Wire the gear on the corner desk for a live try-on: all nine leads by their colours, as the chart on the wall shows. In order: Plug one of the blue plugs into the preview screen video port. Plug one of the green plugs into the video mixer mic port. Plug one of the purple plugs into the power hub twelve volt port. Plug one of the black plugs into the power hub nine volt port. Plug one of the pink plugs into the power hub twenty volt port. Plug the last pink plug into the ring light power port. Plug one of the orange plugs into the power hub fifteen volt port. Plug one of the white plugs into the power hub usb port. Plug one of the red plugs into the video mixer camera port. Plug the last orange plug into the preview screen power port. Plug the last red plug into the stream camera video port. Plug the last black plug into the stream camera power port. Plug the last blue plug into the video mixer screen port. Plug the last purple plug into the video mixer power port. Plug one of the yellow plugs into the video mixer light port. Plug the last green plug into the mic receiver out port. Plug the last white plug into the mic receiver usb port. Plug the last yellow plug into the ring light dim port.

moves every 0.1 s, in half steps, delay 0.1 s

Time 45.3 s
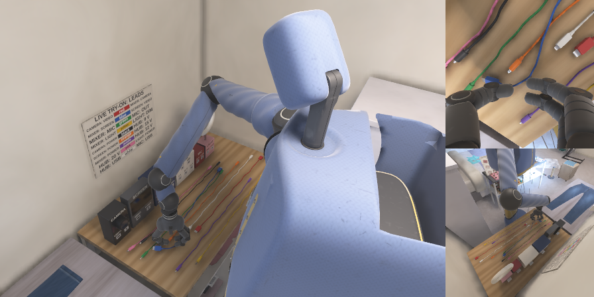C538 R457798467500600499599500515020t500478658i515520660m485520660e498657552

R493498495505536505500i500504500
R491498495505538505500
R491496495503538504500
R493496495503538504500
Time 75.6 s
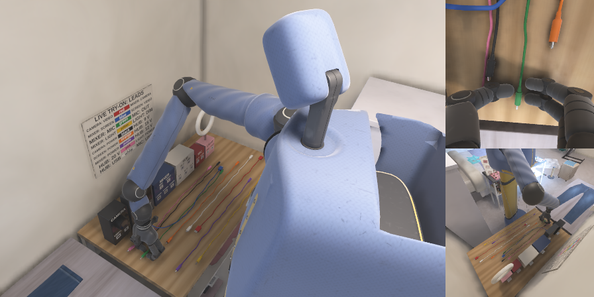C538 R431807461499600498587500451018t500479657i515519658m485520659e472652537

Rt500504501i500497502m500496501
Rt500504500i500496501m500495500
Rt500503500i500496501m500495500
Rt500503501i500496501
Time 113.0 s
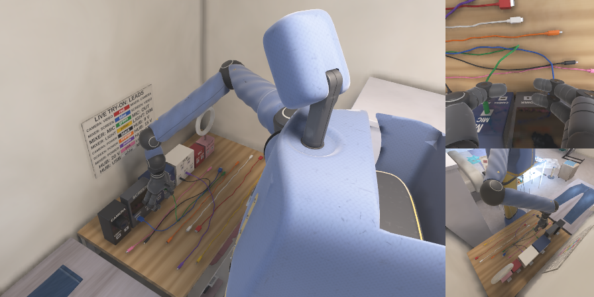C538 R439780504502600506438506422045t500466659i515533660m485533660e511644560

R461508400501504496500
R460514402500504498500e407528452
R464526409500504498500e416530451
R466538417500504498500e424536450
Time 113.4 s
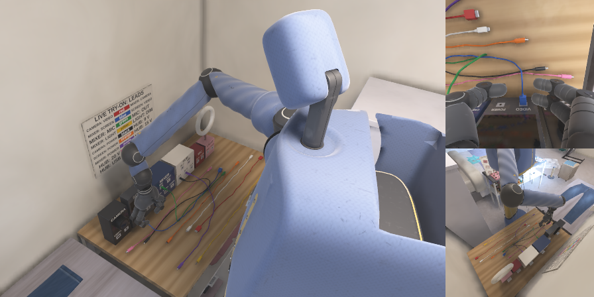C538 R431783486504600507436508424045t500466659i515533660m485533660e496649552

R472552438500504498500
R475558460
R482550484
R486534498
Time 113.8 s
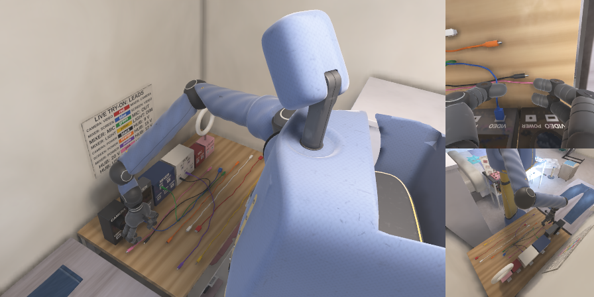C538 R424794475506600507434509425045t500466659i515533660m485533660e482657542

R494520503
R496510501
hold
hold
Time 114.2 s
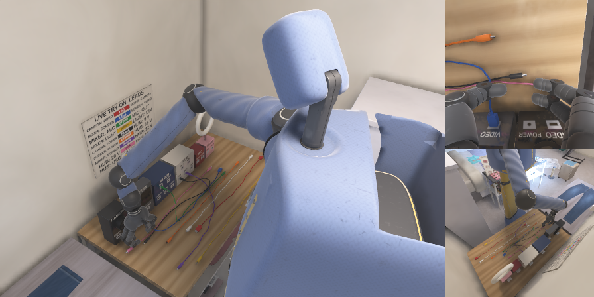C538 R423799476506600507434509425045t500466659i515533660m485533660e481661540

hold
R500498498
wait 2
R500512498
R498524500
R500528500
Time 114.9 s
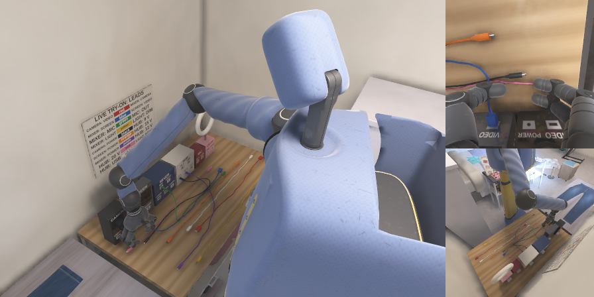C538 R422800476505600506434508425045t500466659i515533660m485533660e481661540

R500522498
R500516498
R502508496
R515504490e502502500
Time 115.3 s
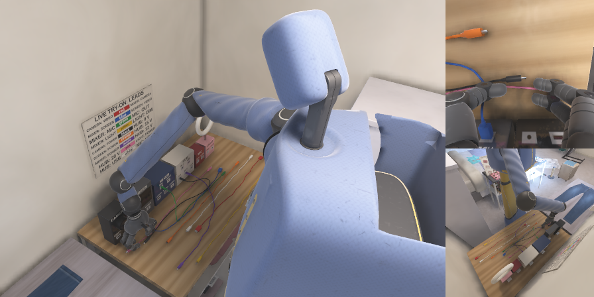C538 R422806476506600507434509425045t500466659i515533660m485533660e480665539

R528502484
R535500480
R535500480i500501501
R535500480i500501502m500501501
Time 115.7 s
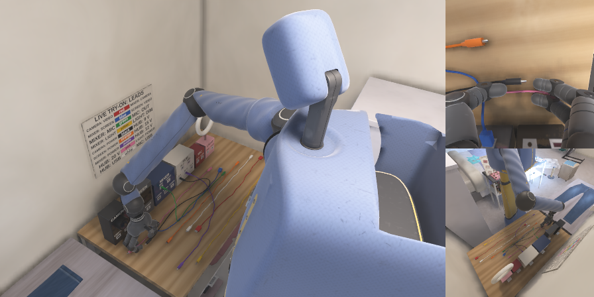C538 R426806473505600506434508425044t500466659i515532659m485532659e481665539

R535500478
R535502478
R533502480m500501501
R522502487
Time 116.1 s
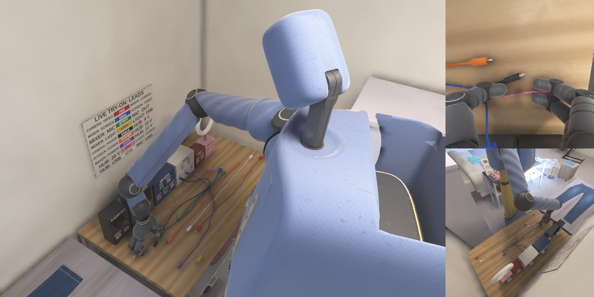C538 R433806470505600506434508425044t500466659i515532660m485532660e483666540

Ri500502502
hold
R504502497
R504500497500498498500t500505500i500497501m500497501
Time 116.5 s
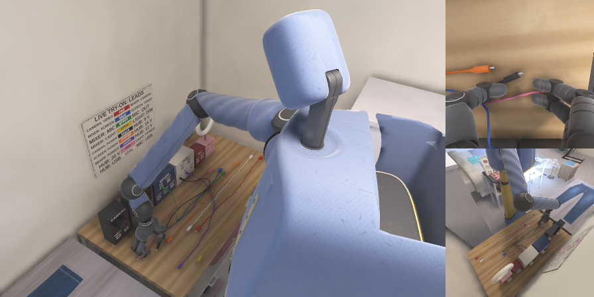C538 R435806468505600506434508425044t500466659i515531660m485532660e484667540

R506490497500488500500t500505499i500498500m500498500e496488501
R504478497502476500500t500512496i500492497m500492497
R502470498500466500500t500518492i500485494m500485494
R502472498500464500500t500520491i500483493m500483493
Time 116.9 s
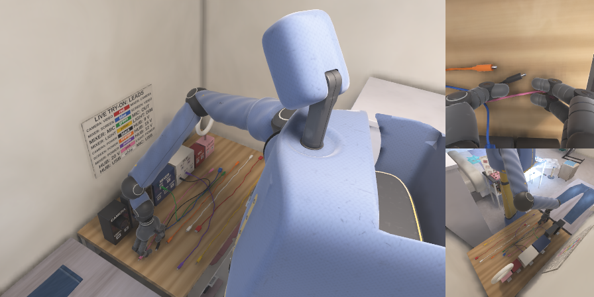C538 R435803468504600507443508418030t500474657i515527658m485527658e483663541

R500474498500462502500t500496503i500500502m500500502
R497476496500462502500t500487507i500510505m500509505
R495478491498462500500t500485507
R491482489498464500500
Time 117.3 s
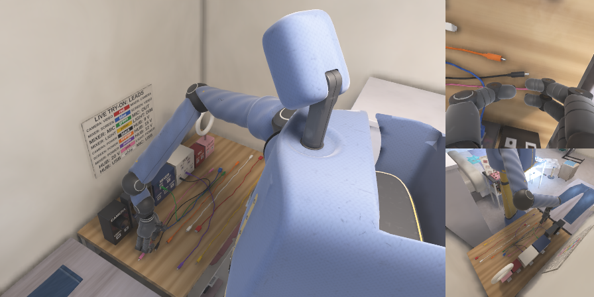C538 R435799468501600506468506405026t500475658i515523659m485524659e483660542

R486484486498464502500e488480498
R486486486500464502500e486482496
R486484486500462500500
R488486486498462500500
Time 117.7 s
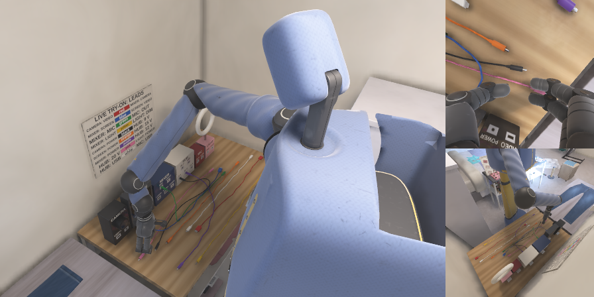C538 R432796466499600505492505400034t500471659i515527660m485527660e481657542

R486486486498462500500
R488488486498464500500
R486486486498464500500
R486486486498462500500
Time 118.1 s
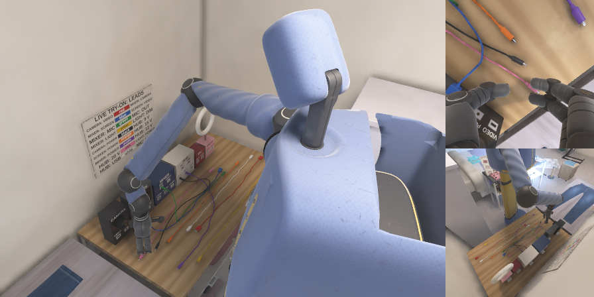C538 R429794463498600504520504402034t500471659i515528660m485527660e479655541

R486486486498462500500e488484496
R488488486498464500500e488484496
R491498491500464500500e492494497
R497512496500464500500e496500498
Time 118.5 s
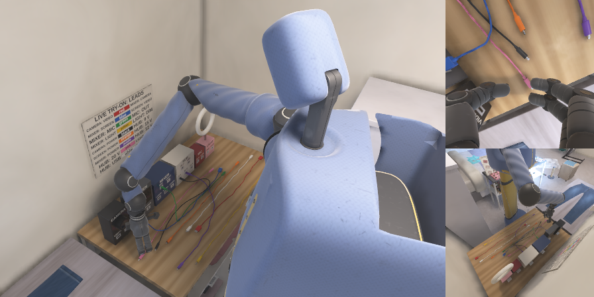C538 R425791461498600501546502411034t500471659i515528660m485527660e476651540

R499518496498462500500
R501518496498464500500
R502520498498470500500
R500518498500476500500
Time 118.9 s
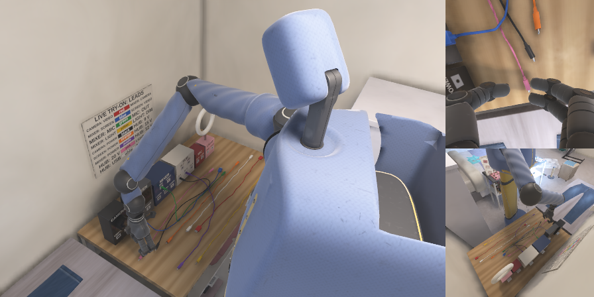C538 R425795460498600500569501427034t500471659i515528660m485527660e475652539

R500514498500482500500
R501508496500490500500
R502502498500496500500
hold
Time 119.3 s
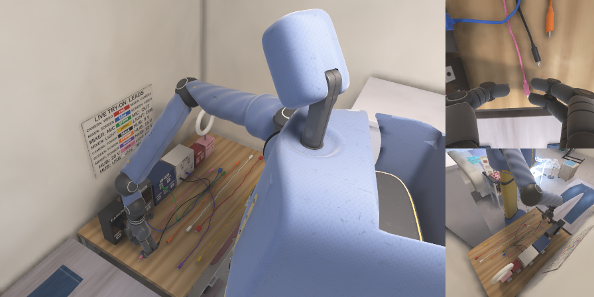C538 R425799460499600499578501438034t500471659i515528660m485527660e474653538

hold
hold
R504500497500490500500t500506500i500495500m500495500
R509504495500478500500
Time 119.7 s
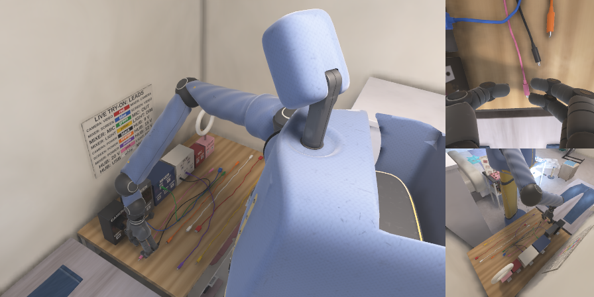C538 R425799460498600499578501438034t500471659i515528660m485527660e474653538

R511506493500474500500i500495500m500495500
R511506493500474500500t500501499i500499499m500499499e496496499
R511508493500472500500t500508496i500493497m500493497e496496499
R511508495500474500500t500499499i500498499m500498499e498498500
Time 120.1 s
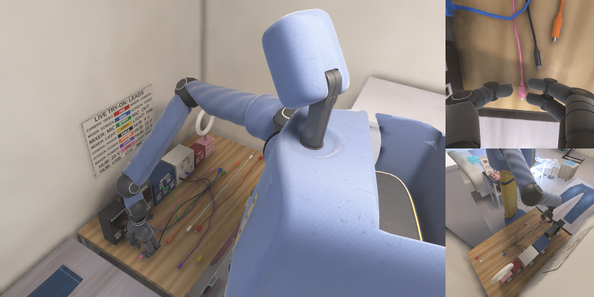C538 R427801459499600498588500452023t500477659i515523660m485522660e473653538

R508512497500486500500t500506497i500493498m500493498
R502518496t500497502i500502502m500502502
R500520498
R500516498
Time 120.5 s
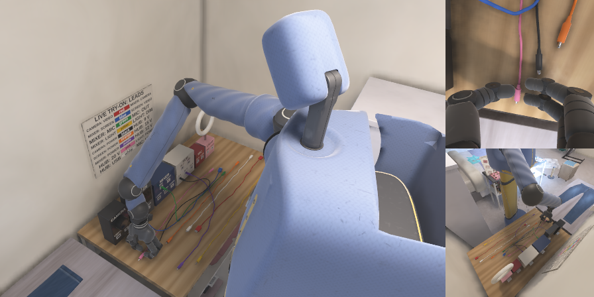C538 R428805459499600498593500463016t500480657i515519659m485518659e473655537

R502512498
R502508498
R500506498
hold
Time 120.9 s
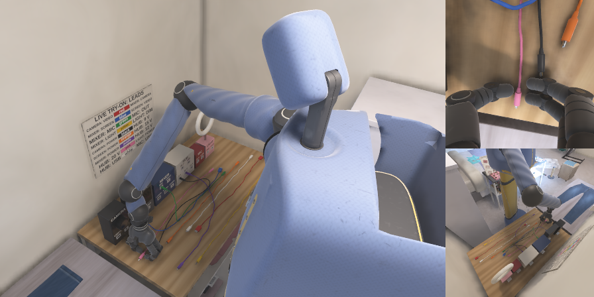C538 R428807459499600498593500463020t500478658i515521659m485521660e473656536

Rt500499501m500501501
Ri500501502
Rt500504501i500498502m500497501
R500502498t500505501i500497502m500496501
R502500498i500496501
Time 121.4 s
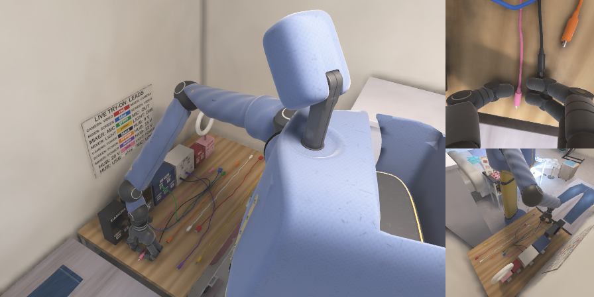C538 R428807459499600498593500463018t500479658i515520659m485520660e472656536

Rt500504500i500496501m500495500
Rt500503500i500496500m500495500
Rt500503500i500496501m500495500
Rt500503500i500496501m500495500
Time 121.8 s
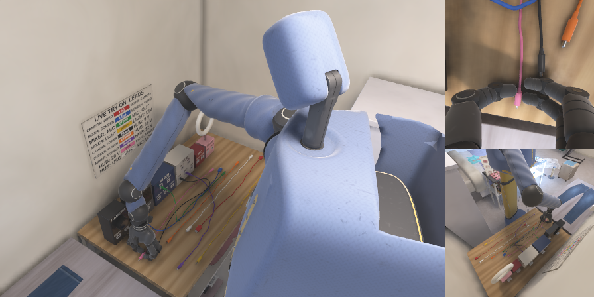C538 R428807459499600498593500463008t500484658i515516659m485514660e473656536

Rt500498500i500496501m500499500
Rt500498500i500496500m500501500
Ri500496500
Ri500496500
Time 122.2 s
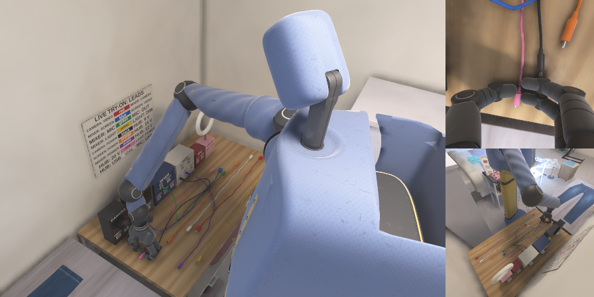C538 R428807459499600498593500463006t500483658i515511659m485513660e473656536

R500500498i500496501
Ri500496501
Ri500496501
Ri500496501
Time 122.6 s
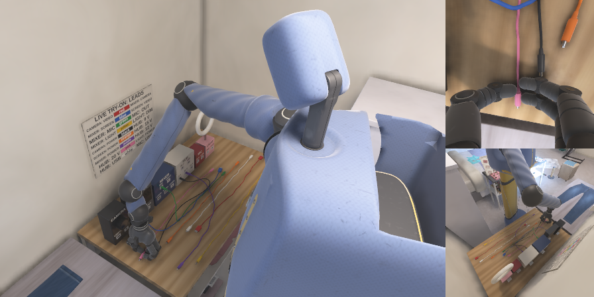C538 R428807459499600498593500463004t500483658i515507659m485513660e473656536

Ri500499500
Rt500503500m500499500
Rt500505498i500499499m500497499
hold
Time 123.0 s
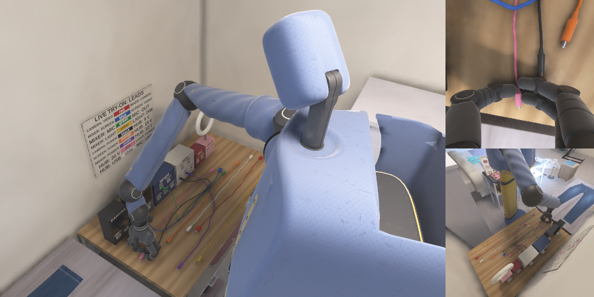C538 R428807459499600498593500463003t500484658i515506659m485513660e473656536

R500494498
R500488498t500503499m500497499
R500480498
R502476498t500501500i500499500m500498500
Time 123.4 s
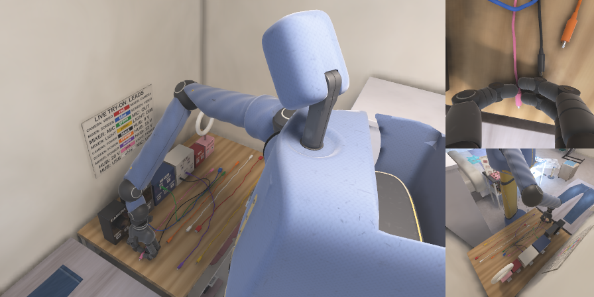C538 R428806459499600498593500463001t500485658i515506659m485513660e473655537

R502474498
R502476498
hold
R500494498
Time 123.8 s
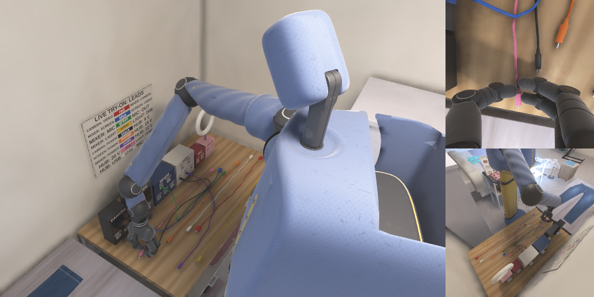C538 R428801459499600498593500463002t500485658i515506660m485513661e473653538

hold
hold
R504478501t500505498i500496499m500496498
R505456505500504500500t500508496i500494497m500493496e508472513
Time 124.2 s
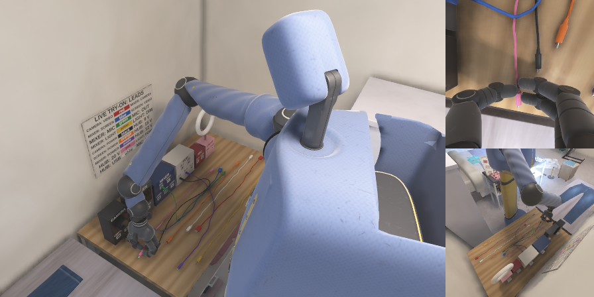C538 R428801459499600498593500463002t500485658i515506660m485513661e473652538

R507436511500512500500t500511494i500491495m500490495e517460522
R512424518500520500500t500511494e528456530
R515412526500528500500t500511493i500491494m500489494e545452542
R516406530498534500500t500514491i500489493m500487493e551448543
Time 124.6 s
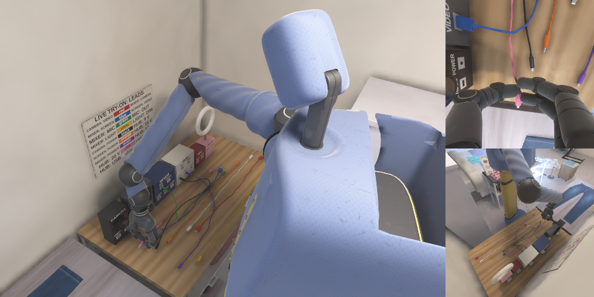C538 R430787463498600498588501453000t500487658i515504660m485512660e477645542

R521410541498536500500t500516490i500487492m500485492
R527418554500538500500t500518488i500486491m500484491
R535432569500540500500t500520486i500484489m500482490
R538448578500538500500t500522484i500482488m500480489
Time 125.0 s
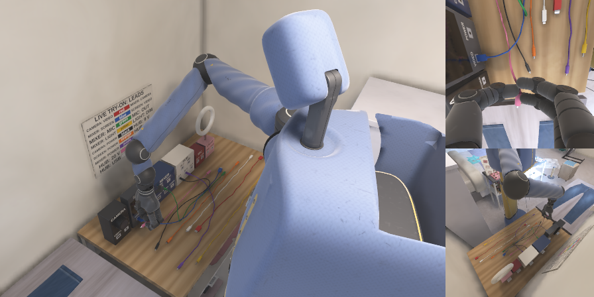C538 R434768473497600497572501431000t500488658i515503659m485511659e491634552

R543460584498538500500e609474548
R545470587500538500500t500522484e609478544
R547478589500538502500t500523484e610486535
R545486589500538502500t500521485i500484489m500482490e611492531
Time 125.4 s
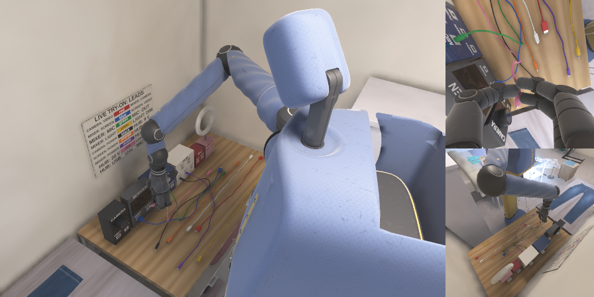C538 R444761492495600498550500413000t500488658i515503659m485510660e513628562

R547490589500536500500t500518488i500486491m500484492e608498524
R547494591500538500500t500515490i500488493m500487493e610496522
R546498593500538502500t500512493i500491495m500489495e605496514
R547500591502538502500m500490495e599496511
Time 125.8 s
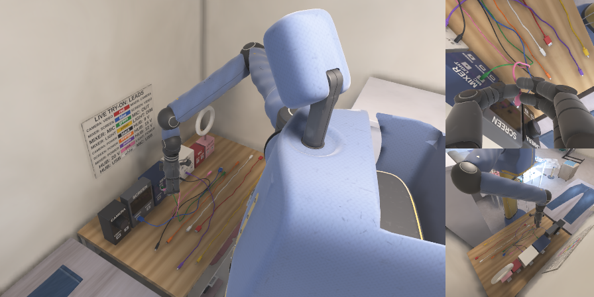C538 R454760512494600498523500403000t500487659i515503660m485511660e536627567

R547500589502538502500t500512493
R545504589502538502500
R545510589502536502500
R547516589500536500500
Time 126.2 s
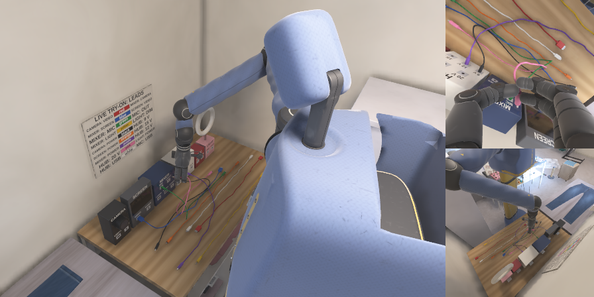C538 R463761531492600501495500400000t500487659i515503660m485511660e557627569

R547522589500538500500
R541532584502538502500
R535548573504538502500t500513491i500490493m500489494
R528566562502538502500
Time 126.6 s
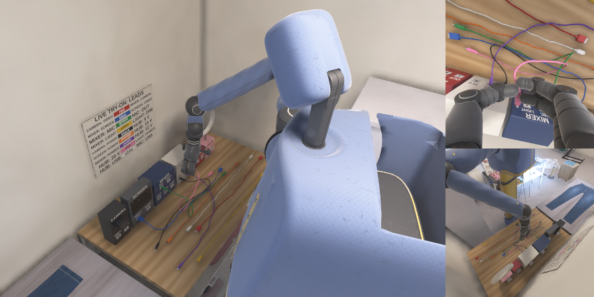C538 R473768550492600503468500405000t500487659i515503660m485511660e571628568

R518570549502532502500t500516490i500488492m500487493e488506502
R507564541502526502500t500518488i500487491m500485492e474512501
R490542531502516502500t500520486i500485489m500483490e471510502
R485524520t500522484i500483488m500481489
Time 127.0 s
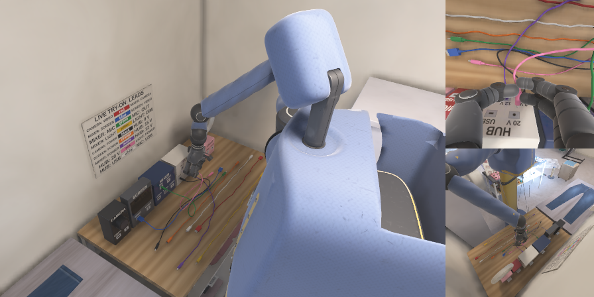C538 R476782561492600505448500415000t500487659i515503660m485511660e569630568

R482506512502502502500t500524482i500481486m500480487
R492502503502502500500t500522483i500482487m500481488
R496500499t500519486i500485489m500483490
Rt500516489i500487492m500486493
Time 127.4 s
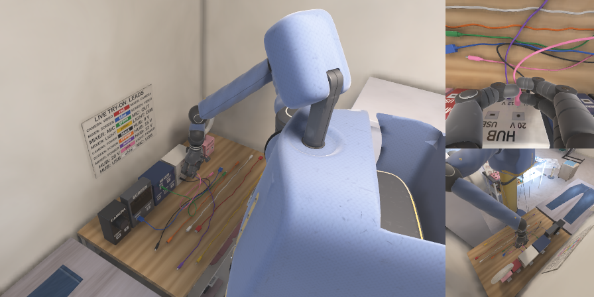C538 R473785564492599506446500416000t500488659i515503660m485510660e565631568

Rt500513491i500490493m500488494
Rt500512492i500491494m500489495
hold
hold
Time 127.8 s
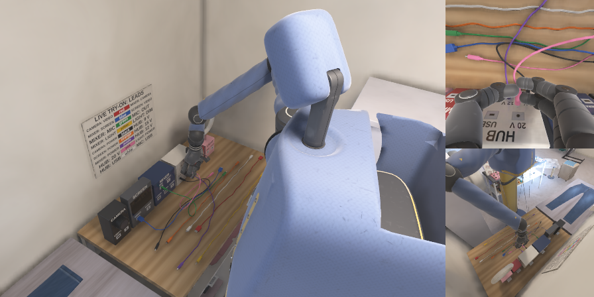C538 R472785564492599506446501416000t500487659i515503660m485511661e565631568

hold
hold
hold
R492490503500496498500
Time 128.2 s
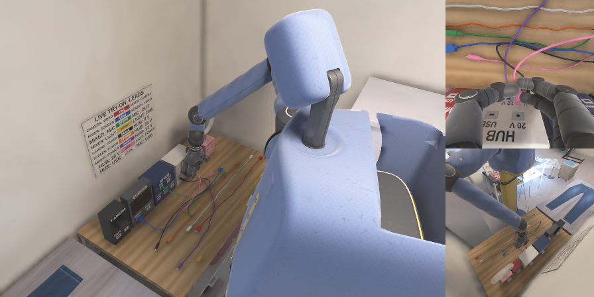C538 R472785564492599506446501416000t500487660i515503660m485511661e565631568

R483486508499494496500
R481488510499496496500t500514491i500490494m500488494
R485494508t500512492i500491494m500489494
R490498503
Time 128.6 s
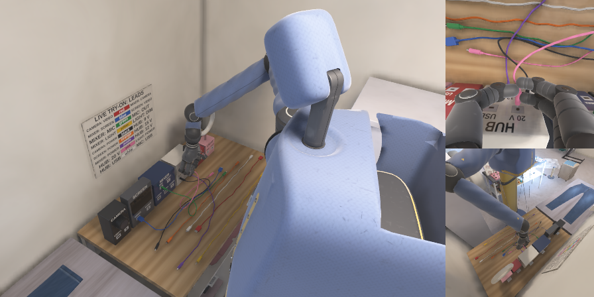C538 R469783566494600505448501414000t500487660i515503660m485511661e562631569

R494500501
hold
R498498502
R496498501
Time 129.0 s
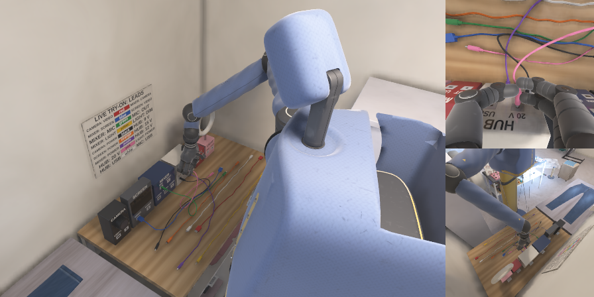C538 R468784567494600505448501414000t500487660i515503660m485511661e559631569

R494496501t500514491i500490494m500488494
R492496503t500516489i500488492m500486492
R491496505t500518487i500487491m500484491
R489494505t500520486i500485490m500482490
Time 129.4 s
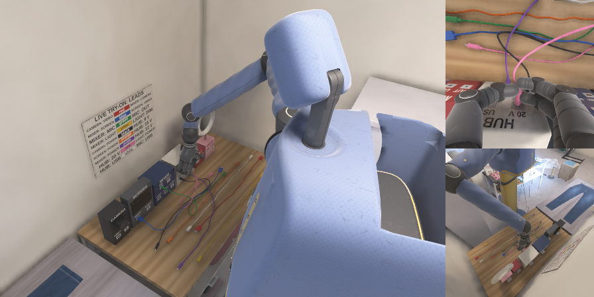C538 R467784568494600505449501414000t500487660i515503660m485511661e558631569

R487494506t500522483i500483488m500481488
R485496506t500524482i500481487m500479487
R485496506
hold
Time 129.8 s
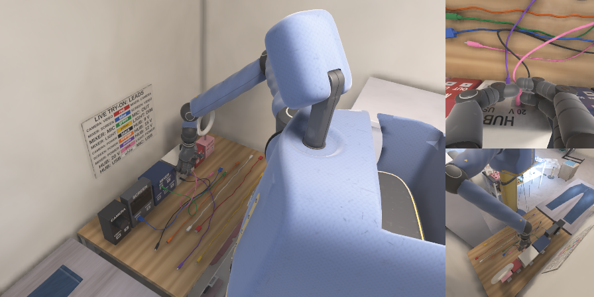C538 R466784568494600505449501414000t500488659i515503660m485511661e557632569

hold
hold
hold
R494496503t500521484i500485489m500481489
R498496502t500509492i500498495m500493494
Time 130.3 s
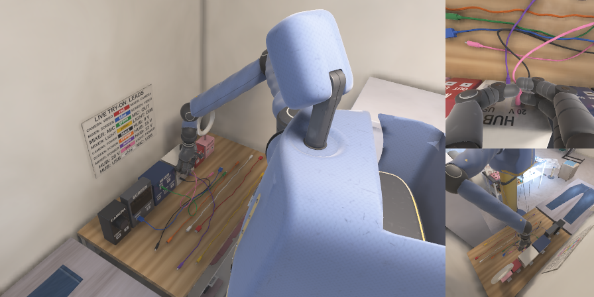C538 R466784568494600505449501414000t500488659i515503660m485511661e557632569

R500496500500500500500t500494499i500514499m500506498
R500492498t500489499i500519500m500511499
R504476497500508500500t500487501i500519502m500512501
R511464491500516500500t500491501i500512502m500508502
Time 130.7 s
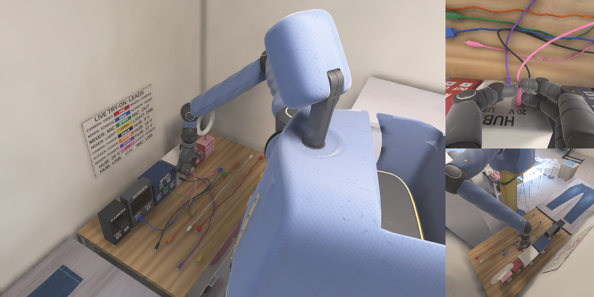C538 R465784569494600505448501414013t500481658i515516659m485518659e558631569

R522464487500526500500t500497500i500504501m500503501
R533474482498532500500
R537486481498536500500t500501500i500499500m500499500
R539496483498536498500
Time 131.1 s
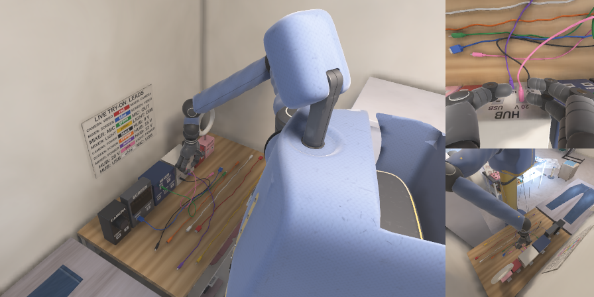C538 R469778567495600505435501424025t500475658i515523660m485523660e564630569

R539500483498536498500i500499500
R538502485498536498500
R540504487498536500500
R541506493500536500500
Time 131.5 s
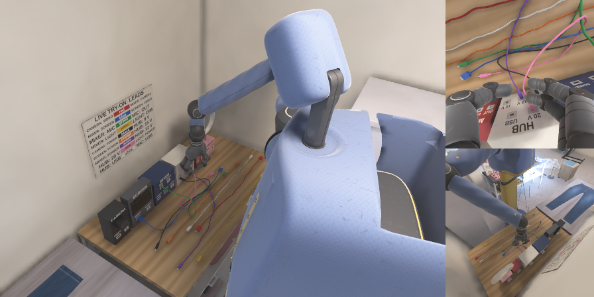C538 R477778563497600506417501445024t500476659i515522660m485522660e569630568

R540508501500536500500
R537510507498536500500
R534512517498536500500
R531512522498536500500
